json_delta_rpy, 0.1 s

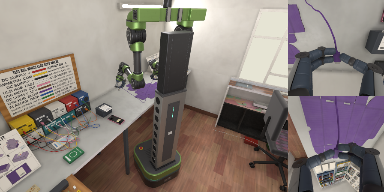R 479 -208 969, 35 -3 -94, 75 60 26, 6, tips 0 -12 127, 12 12 129, -12 11 131. L 389 264 1000, 6 -5 -100, -36 93 -7, 9, tips 0 17 128, 12 -9 130, -12 -11 131. Base. Camera -1011 736 1757, 76 -41 -50, -47 -88 2

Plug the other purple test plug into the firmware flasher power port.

{"right": {"position": {"x": 9.5, "y": 17.3, "z": 17.6}, "rotation": {"roll": 0.3, "pitch": -2.4, "yaw": 2.6}, "grip": 0.00}, "left": {"position": {"x": -7.8, "y": 13.9, "z": 18.2}, "rotation": {"roll": 0.9, "pitch": 0.6, "yaw": -3.5}, "grip": 0.00}}
